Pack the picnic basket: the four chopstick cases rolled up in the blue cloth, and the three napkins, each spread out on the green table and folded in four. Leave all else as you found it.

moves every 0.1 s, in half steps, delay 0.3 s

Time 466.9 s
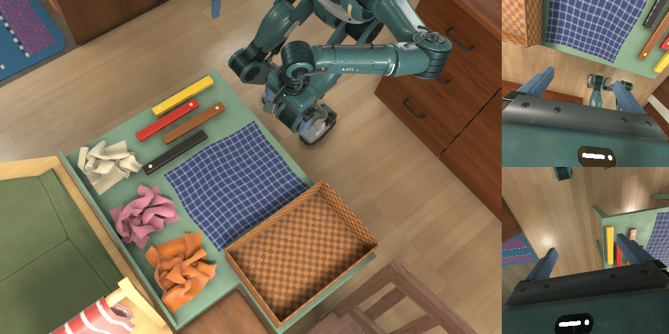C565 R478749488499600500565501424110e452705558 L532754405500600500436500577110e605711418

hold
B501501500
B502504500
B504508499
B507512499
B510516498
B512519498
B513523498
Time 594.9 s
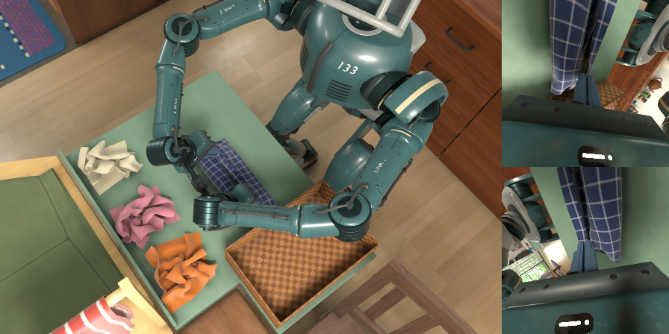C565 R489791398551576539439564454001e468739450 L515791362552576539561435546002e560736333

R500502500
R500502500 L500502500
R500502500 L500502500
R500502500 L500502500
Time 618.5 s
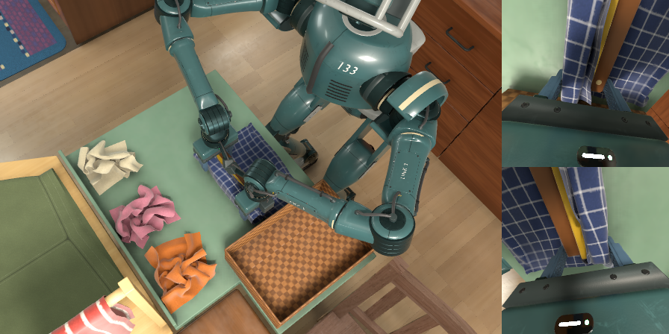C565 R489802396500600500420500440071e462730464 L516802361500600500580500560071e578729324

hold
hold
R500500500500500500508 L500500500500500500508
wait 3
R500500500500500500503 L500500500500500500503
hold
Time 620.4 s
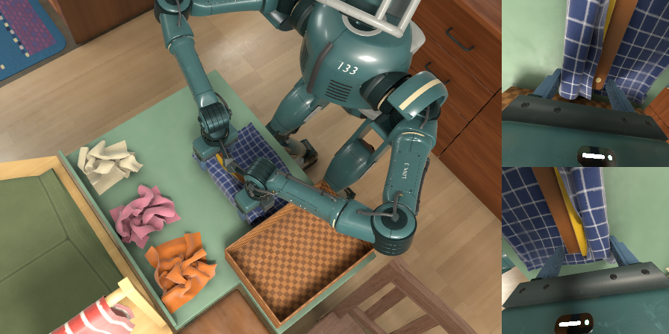C565 R489799396500600500420500440082e462729464 L516799361500600500580500560082e579728324

R502464501494500508493 L503464502494500508493
R503468502489502515500 L505468504489500515500
R505476504486500519481 L506476505486500519482
R506486505485500521500 L510486507483500523500e520480500
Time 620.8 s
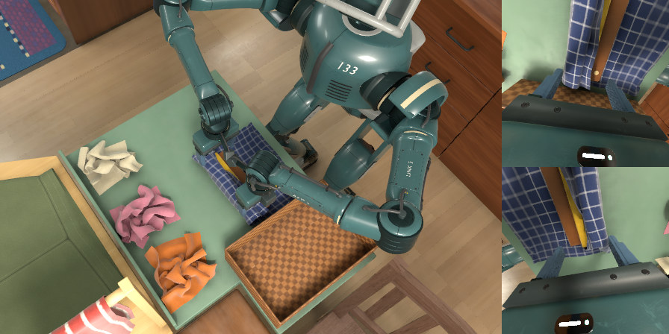C565 R489791396498600498420497440082e462724466 L516791361498600499580502560082e580724324

R507494508483500523478 L510496507483500523478
R508500509483500523500 L512500511485500521500
R510500507485500521476 L513500509485500521476
R508500506487500518500 L512500507487500518500
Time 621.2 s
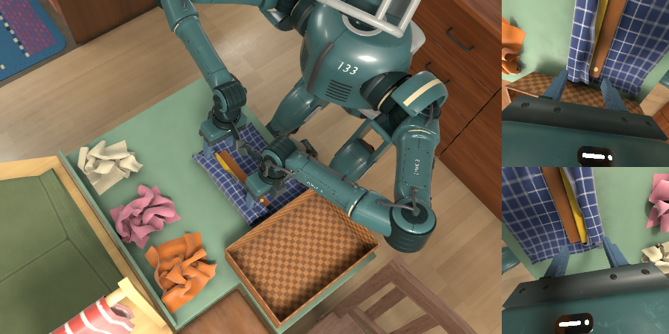C565 R490787397484598488422480441058e463718468 L517787362483598487578521559058e585720324

R506500505489500515490 L510502507489500515490
R505502504493500510500 L505500506493500510500
R503500502496500505500 L505500504496500505500
hold
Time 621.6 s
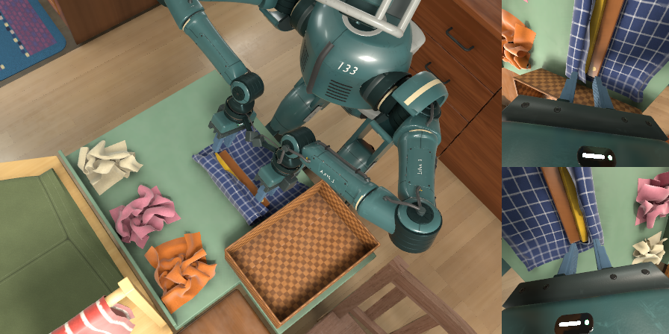C565 R492787399470592477426462445026e464716468 L520787364470592477574538556026e587719324

hold
hold
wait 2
R499500504 L499500502
R500498510501500498497 L496500505499500502497
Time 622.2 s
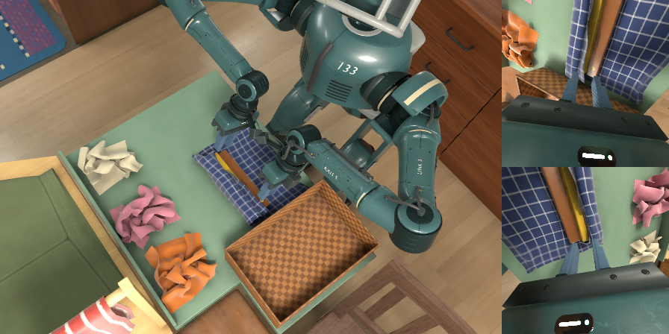C565 R493787399467591474427458445025e464715468 L521787365466591475572542555025e587720324

R499496519504500495500 L494498508
R498496526506500492500 L492498511499500502496
R500498534508500489500 L488498513498500503500
R502498538509500487500 L485498517
R503498540511500488500 L485498517498500503500
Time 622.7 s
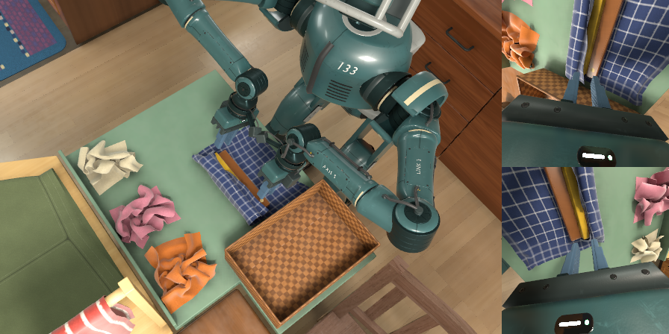C565 R493786402468592475427460445022e463715470 L520787365466590474572543555022e586719324

R506498539511500488497e496494532 L484498515498500503497
R512498538511500485500 L483500517498500503500
R514500538511500485500 L483502520498500503500
R516504536511500485500 L483502520498500503500
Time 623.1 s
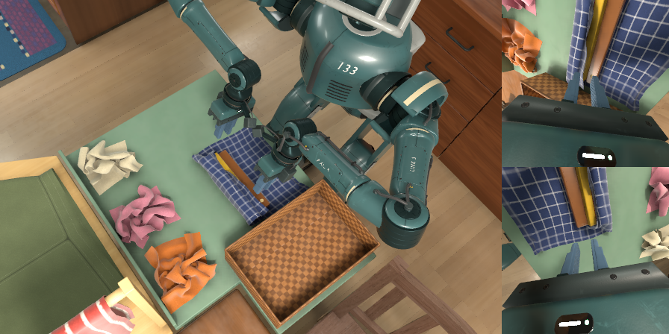C565 R493786409476595482424470442022e462716478 L517786369464589473571545554021e581719326

R517506535511500485500 L481504519498500503500e469496515
R518508533509500487500 L483506517498500503500e472496514
R522512531509500487500 L483508513498500503500e477500511
R525516526508500489500 L488514503
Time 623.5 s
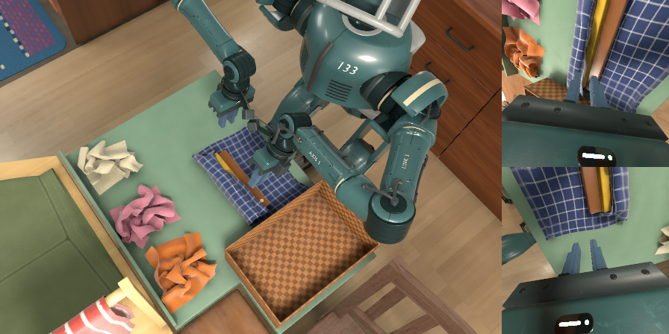C565 R496786418486598489421483441019e461716484 L513786373462588471570548553018e574719328

R526518522507500490500 L488522496
R523516517508500493500 L488524493
R516514512504500495500 L489524492
R510512507502500497500 L493518492
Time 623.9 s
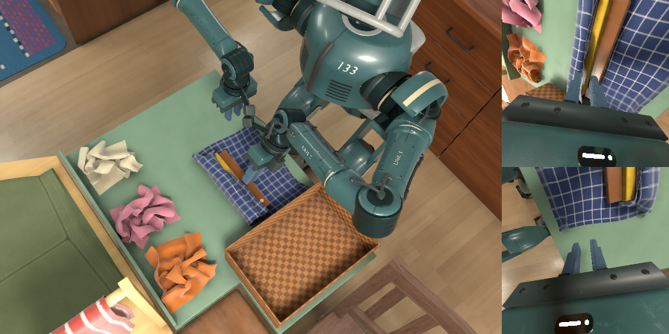C565 R500788424496600496420494440019e460718487 L510788375460587469569550552018e569719331

R505508504 L495512496
hold
hold
hold
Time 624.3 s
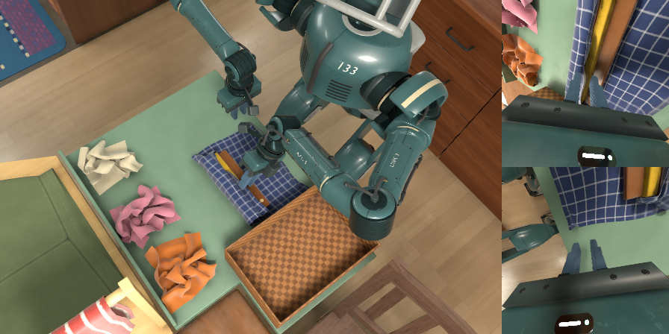C565 R504791427500600500420499440019e460720486 L507793373460587469569550552018e568722330

L500500500500500500495
hold
hold
hold
L500502500500500500494
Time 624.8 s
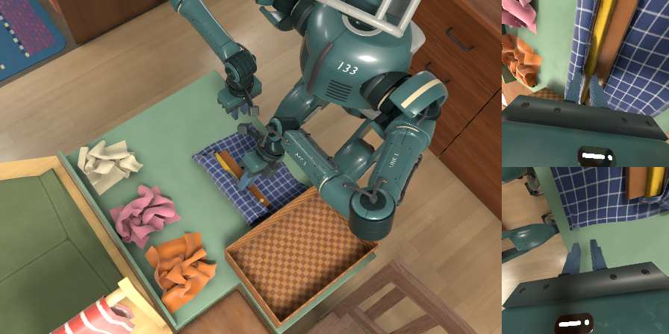C565 R504792427500600500420500440019e460720486 L507794373460587469569550552017e568722330

hold
L500502500500502500495
hold
L498500499500500500500
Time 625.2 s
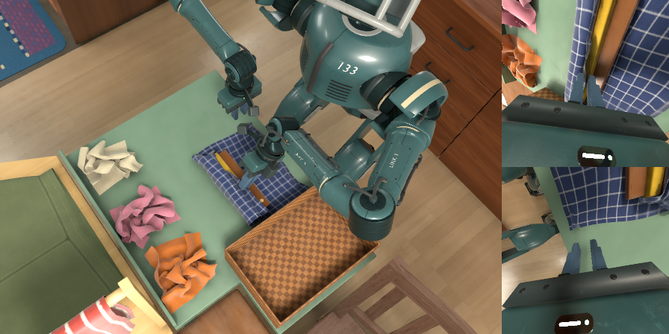C565 R504792427500600500420500440019e460720486 L507794373460587469569550552004e568723330

hold
L500500500
hold
hold
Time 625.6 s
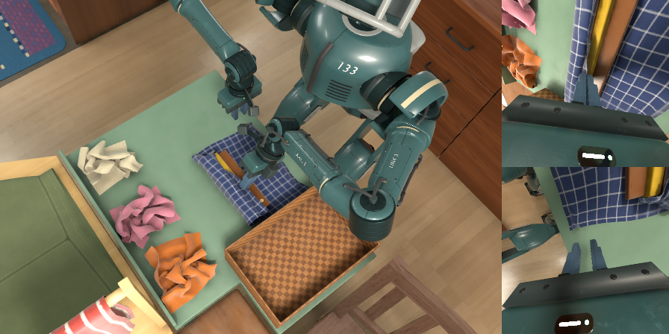C565 R504792427500600500420500440019e460720486 L507794373460587470569550552002e568723330

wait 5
L500498500
L500494500
L502488501
L502484501499500502500
L503484502498500503500
L506486505496500505500
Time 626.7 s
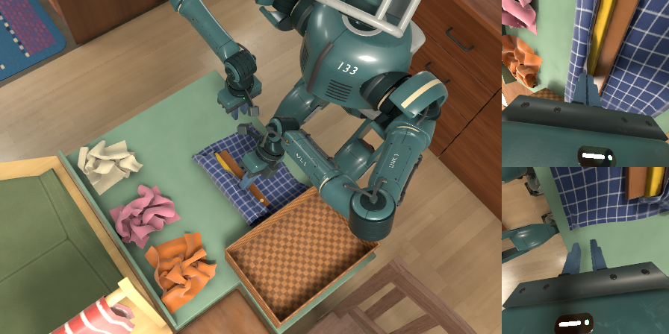C565 R504792427500600500420500440019e460720486 L507794373460587470569550552002e568722330

L510492507494500508500
L511498508493500510500
L513500509492500511500
L511500508492500511500
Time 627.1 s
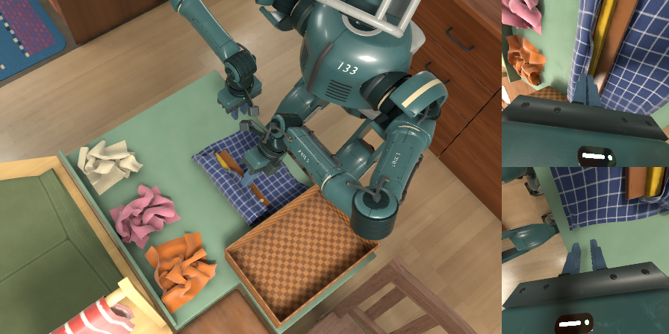C565 R504792427500600500420500440019e460720486 L508790374458585468568552551002e568721330

L510506507492500511500
L508510506493500510500e483504510
L506512505495500506500e485504511
L505512504496500505500
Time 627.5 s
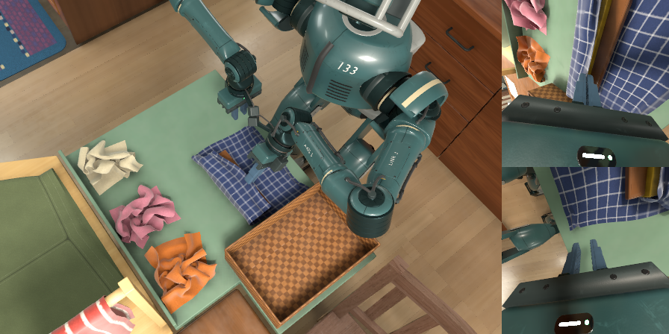C565 R504792427500600500420500440019e460720486 L510790376451579463564561548002e566721332

L503512502498500503500
L502508501
hold
hold
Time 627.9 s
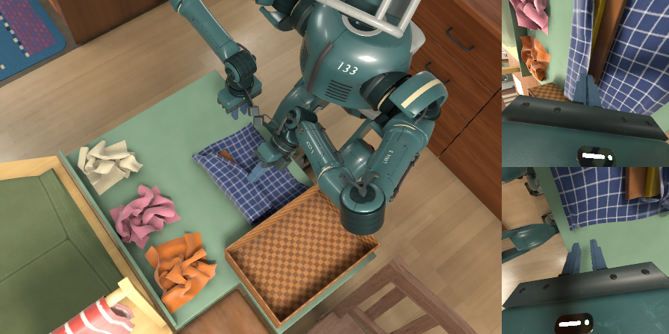C565 R504792427500600500420500440019e460721486 L512792377447575460560566545002e563722333

hold
hold
hold
L500502500
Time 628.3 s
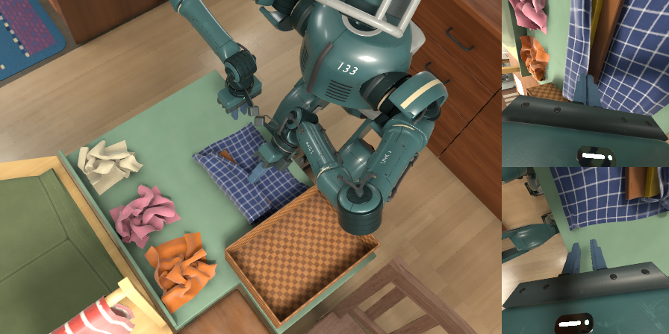C565 R504792427500600500420500440019e460721486 L512793377447574460559567545002e562723333

L502504501
L503508502
L503508502
L503508502
L502506501
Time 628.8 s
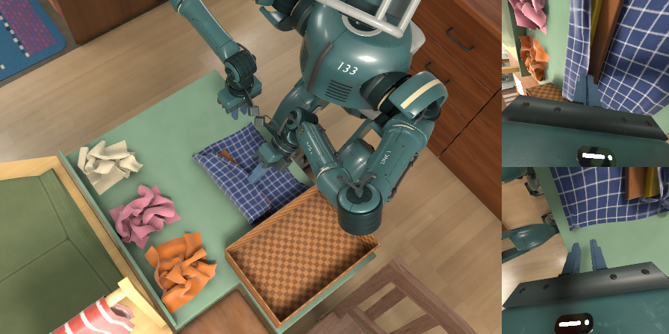C565 R504792427500600500420500440019e460721486 L512794377447574460559567545002e562724333

hold
hold
hold
L500500500500500500510
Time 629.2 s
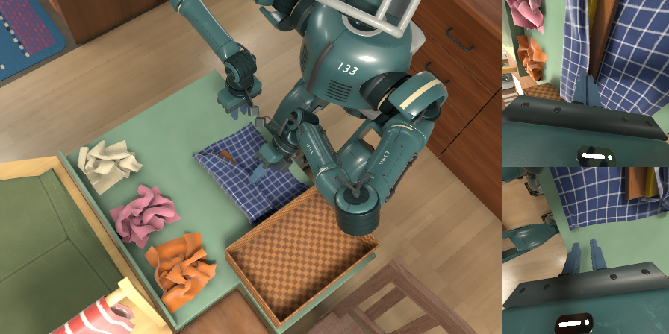C565 R504792427500600500420500440019e460721486 L513795377447574460560567545002e562725334

L500498500500500500505
L500498500500500500505
hold
L501498498500500500507
hold
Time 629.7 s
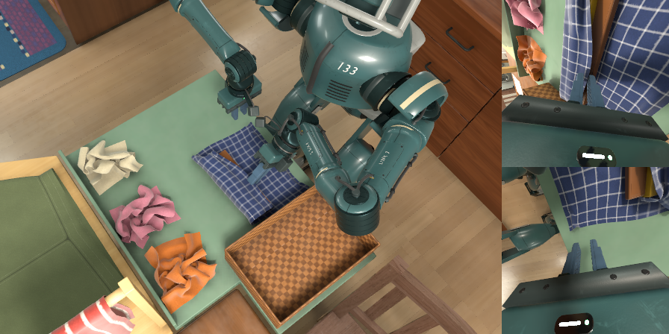C565 R504792427500600500420500440019e460721486 L512796377447575460560567545007e562725334

hold
hold
hold
hold
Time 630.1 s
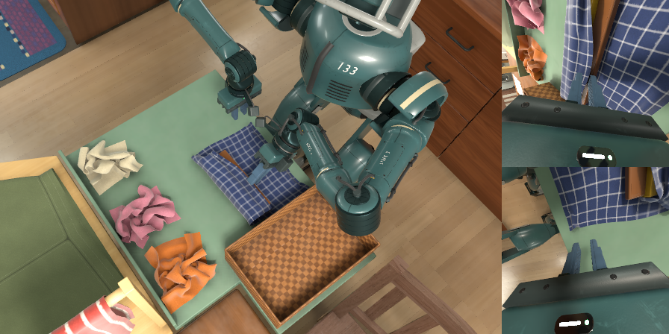C565 R504792427500600500420500440019e460721486 L513795377447574460560567545013e562725333

R500498500 L503496502
L508492506502500497500
R497496498498500503500 L513486509506500492500
R494492495496500505500 L519482511509500487500
R492490491494500508500 L526480509514498481500
R489490487493500510500 L532482506518498476500
R487490483492500511500 L536486499519500474500
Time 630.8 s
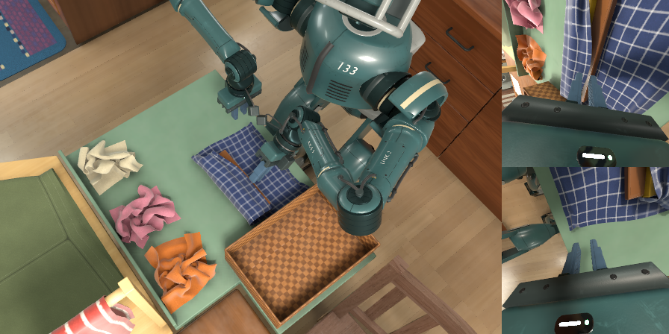C565 R504791427499600499420499440019e460720486 L514793378449577461561564546013e563723333

R487490478491500513500 L537488490519500474500
R486492475489500515500e503484485 L538492486519500474500
R486492472488500516500e506480482 L541494485519500474503
R486494468487500518500 L541496485518500476500
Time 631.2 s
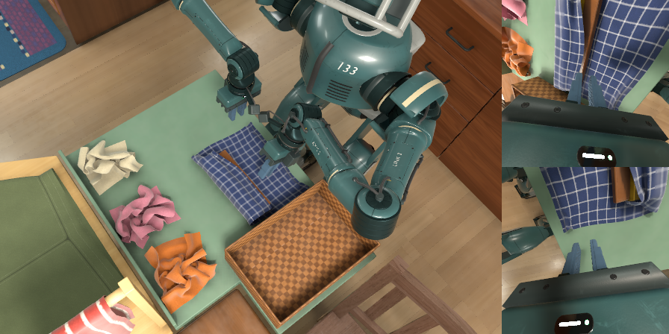C565 R501789424492600494421490440019e460718485 L521790380463588471570547553013e571720330

R486496462487500518500 L540498490518500479500
R489496457487500518500 L536502492513500482500
R493498455487500518500 L533504492510500483500
R496498455488500516500 L528506493509500487500
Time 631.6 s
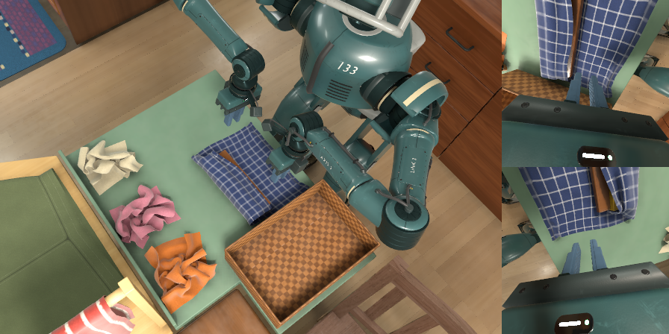C565 R498788418480597485423475441019e461715481 L530788377480597485577525559016e583720325

R498498456489500515500 L524506495507500490503e521502495
R500498460489500515500 L520508497506500492500e515500496
R499500467492500511500 L515508496505500494500
R499500477494500508500 L511506498
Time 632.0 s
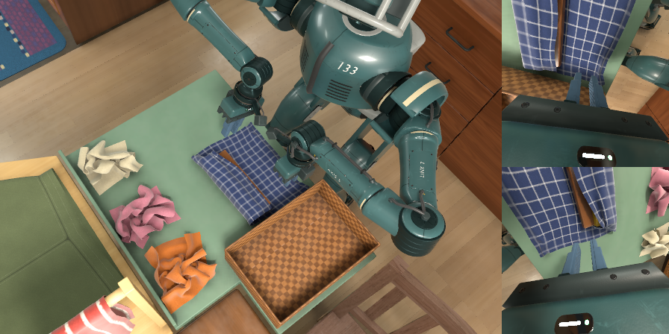C565 R497787409468592476427461444019e463714472 L537789375492600494579510560016e590722322

R499500484 L506504499
R500500493497500500500 L503502500
hold
hold
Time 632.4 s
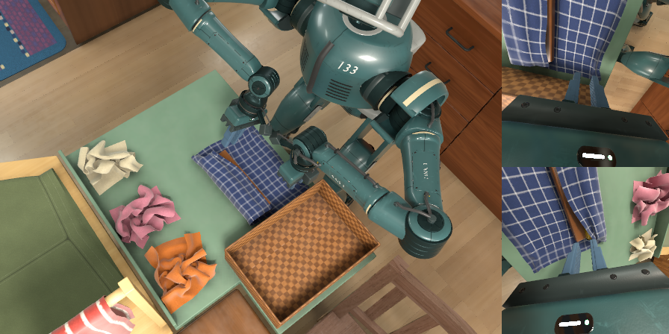C565 R497787401461587471431451447019e465713464 L540790374496600498580504560019e593723322

hold
R502500504501500498500 L500500500501500498500
R507500508504500495500 L499502502
R513500512507500490500 L500504503501500498500
R519502519512500484500 L500504503501500498500
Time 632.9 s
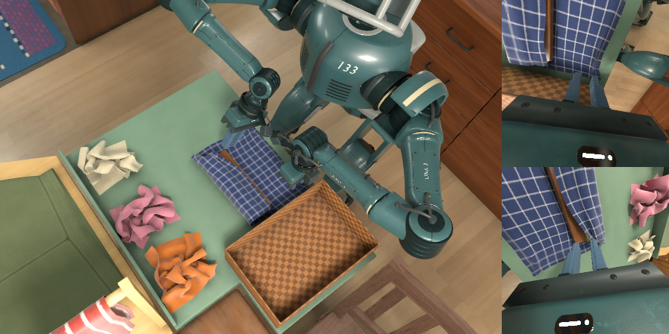C565 R497787400460587470431450448019e466714464 L541791374496600498580504560019e593723322

R522506524514500481500 L501506506502500497500
R527508527515500479500 L500508507
R529510528517500477500 L498510506501500498500
R530512527517500477500 L498512506501500498500
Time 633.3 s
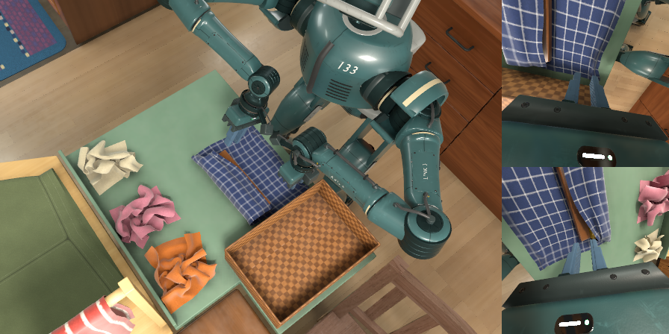C565 R499787403467591475427458445019e465714466 L541791375498600499580503560019e592723322

R530516527515500479500 L500512507
R528520526514500481500 L498512509
R528522523513500482500 L498512509
R526526522511500485500 L497514508
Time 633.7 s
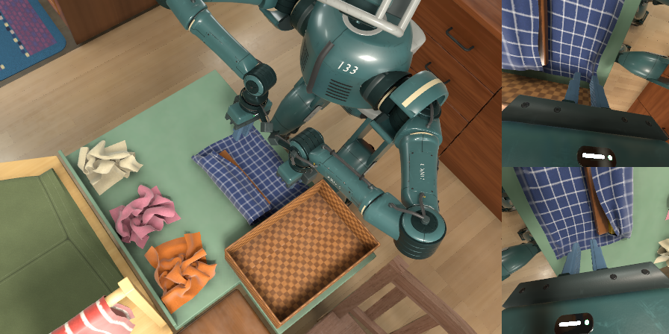C565 R505789409482597486422477441019e463717468 L541793376499600500580500560019e590724322

R521526518508500489500e501510496 L498512506
R519524514507500490500e498512496 L498510506
R513516509505500494500 L499508504
R506510505502500497500
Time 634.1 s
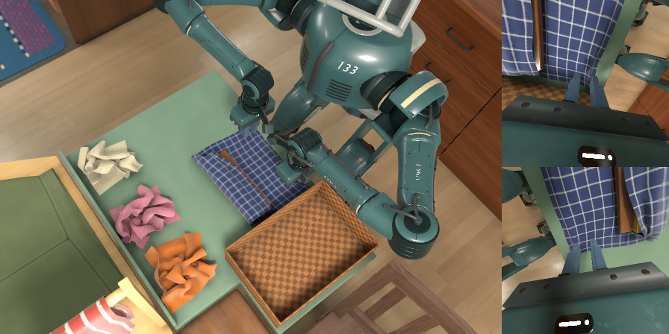C565 R511794415495600496420493440019e462721468 L540796378500600500580500560019e588726322

R503506502 L499502502
hold
L500500500
hold
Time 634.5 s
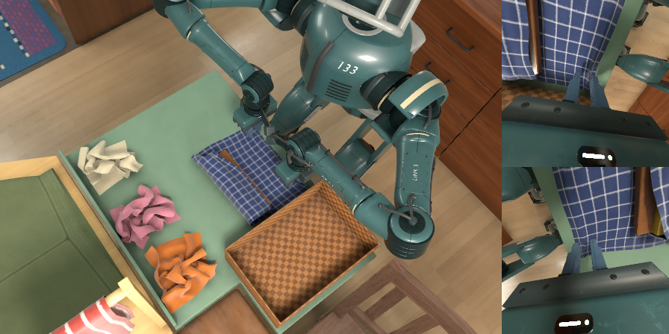C565 R514798417500600500420500440019e462724467 L540798379500600500580500560019e586727322

R500500500
R502502501 L502502501
R502506501 L502506504
R503512502 L502510507
R505514504 L504512508
R506512502 L502510507
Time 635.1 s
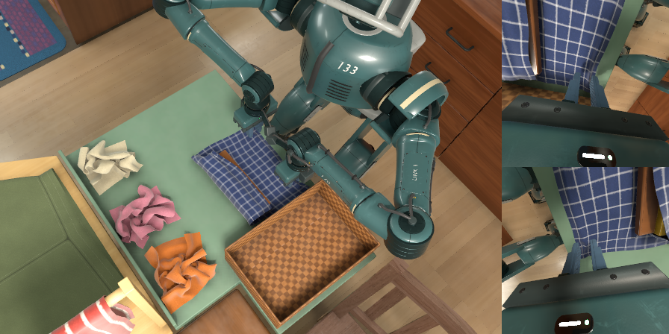C565 R514798417500600500420500440019e462724467 L540798379499600500580500560019e586727322

R504508501 L502508504
R502504501 L500504503
hold
L500500500
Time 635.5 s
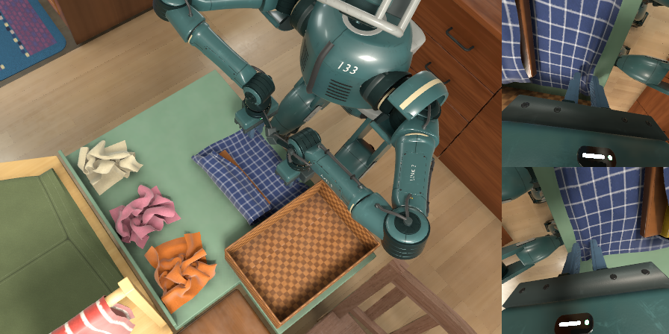C565 R515801418500600500420500440019e462725466 L541800381500600500580500560019e585728323

hold
hold
R500504500 L500504500
R500508500 L500508500
R500508500 L500510500
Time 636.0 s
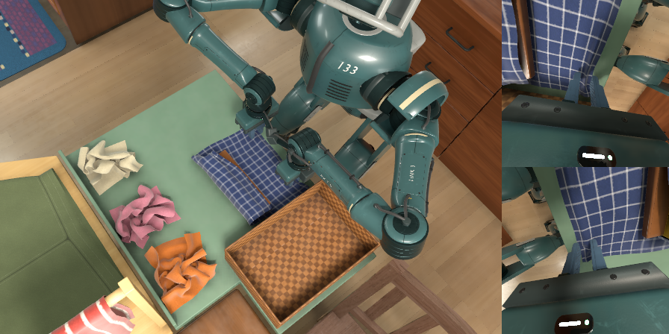C565 R516801418500600500420500440019e462726466 L541801381499600500580500560019e584728323

R500508500 L500508500
R500508500 L500508500
R500508500 L500510500
R500510500
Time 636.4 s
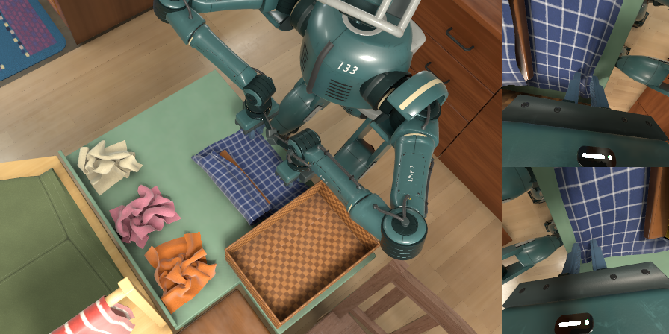C565 R516803418500600500420500440019e462727466 L541802381499600500580500560019e584729323

R500508500 L500508500501500498500
R500506500 L500506500
hold
L500504500
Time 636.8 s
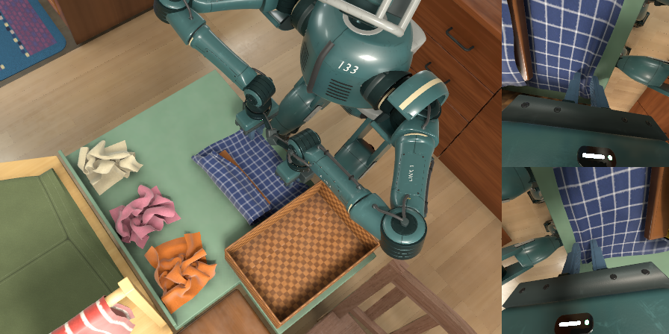C565 R516803418500600500420499440019e462727466 L541803381499600500580501560019e584729323

R500504500
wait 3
R500504500500500500496 L498506499500500500496
R498504499
R497506498500500500493 L497506498501500498495
R495506496 L495506496
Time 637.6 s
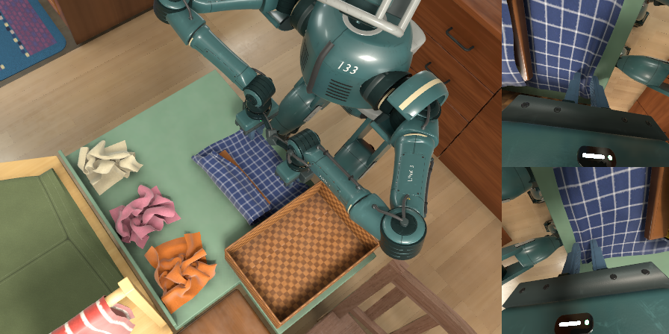C565 R516803418500600500420500440019e462727466 L541803381500600500580500560019e584729323

R494506495500500500497 L495504496500500500497
R492506497 L495506496
R494504498500500500495 L498506496500500500495
R495506496 L496506495
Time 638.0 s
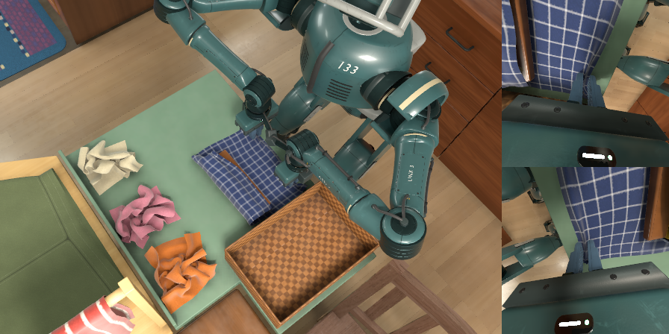C565 R515803417500600500420500440010e462727466 L540803380500600500580500560010e584729323

R495506496
hold
L498504499
hold
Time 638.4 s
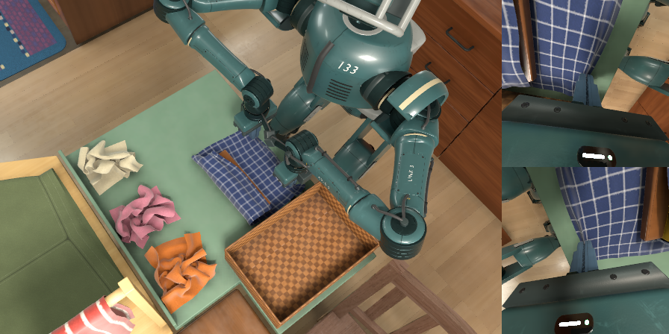C565 R514803417500600500420500440002e462727466 L539803380500600500580500560002e584729323

R497504500
L498506499
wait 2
R498502499 L501502498
R497496498501500498500 L500498497501500498500
R495486496 L497490498502500497500
R495476496502500497500 L495480496502500497500
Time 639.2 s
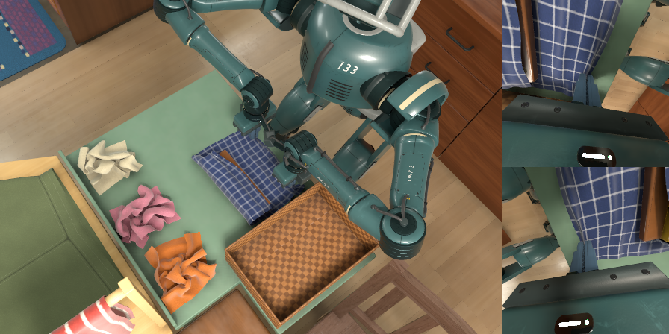C565 R514803417500600500420500440002e462727466 L539803380500600500580500560002e584729323

R494472495505502496500 L494474495502500497500
R490470493505502496500 L493472492504500495500
R489468492505500494500 L489472492505500494500
R486468492505500494500 L489472492505500494500
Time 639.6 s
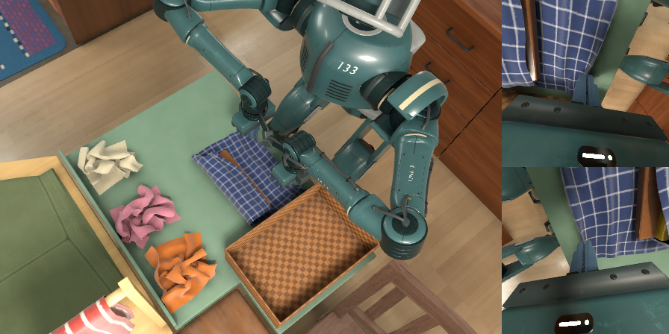C565 R513800416501600501420501440002e462726467 L538800379501600501580498560002e584728323

R485472489505500494500 L487474491505500494500
R484472488506500492500 L485474489506500492500
R482474487507500490500 L485476489507500490500
R479476487507500490500 L484478488506500492500
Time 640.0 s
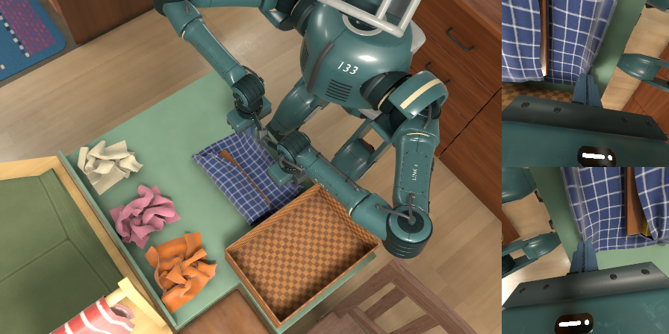C565 R511793414505600504420507440002e462723469 L536794378506600504579493560002e585726323

R481478486506500492500 L482482487506500492500
R479480485507500490500 L481482486507500490500
R477484483508500489500 L481486486508500489500
R476488482508500489500 L479488485508500489500
